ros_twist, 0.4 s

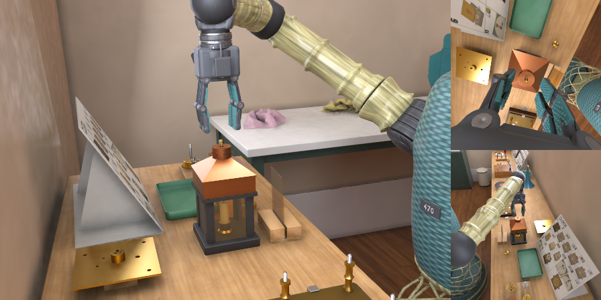R 639 -105 264, 0 0 -100, -100 0 0, 50. Camera 846 747 462, -24 -93 -28, -97 26 -4

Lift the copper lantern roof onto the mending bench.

twist: {linear: {x: 0.001, y: 0.002, z: -0.009}, angular: {x: 0.00, y: 0.00, z: 0.00}}
gripper: {position: 0.050}
